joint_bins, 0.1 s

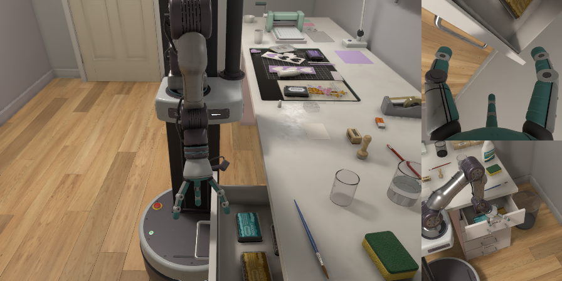R joints -9 48 136 -36 -1, 434 57 157, 52 8 -85, 84 15 53, 119, tips 0 -70 123, 60 35 123, -60 35 123. Torso joints 570. Camera 978 97 731, -83 -2 -56, -2 100 0

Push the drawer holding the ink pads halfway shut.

129 117 132 136 131 255 128 128 128 128 128 128 128 128 128 128
